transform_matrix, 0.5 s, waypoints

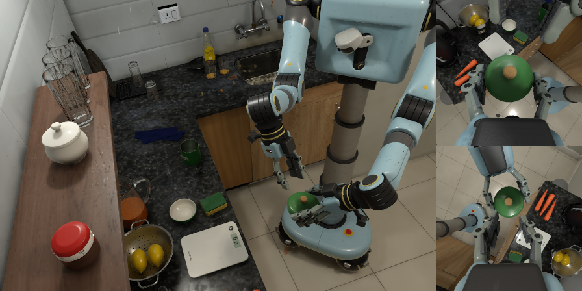R 628 -53 1244, 11 40 -91, 96 -28 0, 41. L 640 -13 1158, 1 -74 -67, -100 0 -1, 86. Camera 1215 117 1976, -60 -40 -69, -47 88 -10
right matrix: 0.256 0.960 0.113 0.628 0.873 -0.279 0.399 -0.053 0.415 -0.004 -0.910 1.244; gripper: 0.041
left matrix: -0.005 -1.000 0.006 0.640 -0.668 -0.001 -0.744 -0.013 0.744 -0.008 -0.668 1.158; gripper: 0.086

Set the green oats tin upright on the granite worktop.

right matrix: 0.188 0.978 0.085 0.637 0.897 -0.206 0.390 -0.033 0.399 0.003 -0.917 1.258
left matrix: 0.006 -1.000 0.003 0.640 -0.674 -0.006 -0.739 -0.013 0.739 0.002 -0.674 1.158; gripper: 0.077
